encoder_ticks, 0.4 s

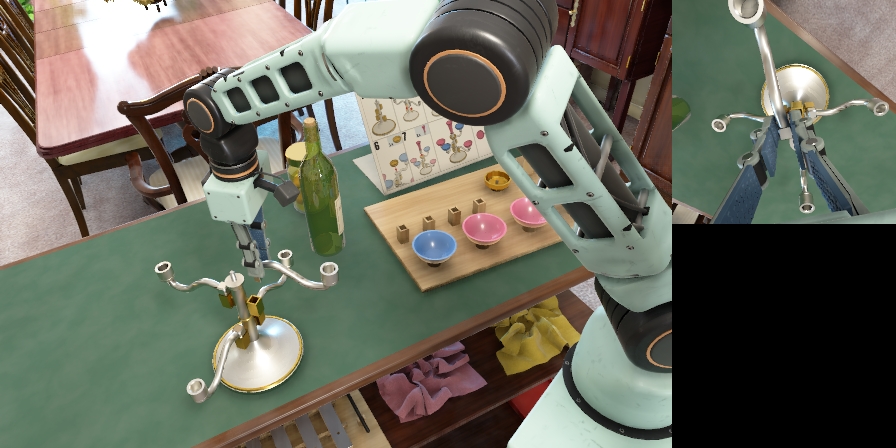R joints -43 30 -33 91 17 61 157, 536 172 247, 6 0 -100, -49 87 -3, 16. Torso joints 429. Base. Camera -11 477 819, 57 -50 -65, -72 -69 -10
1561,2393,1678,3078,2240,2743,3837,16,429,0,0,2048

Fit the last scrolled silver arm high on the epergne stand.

1557,2439,1676,3038,2273,2779,3930,0,429,0,0,2048
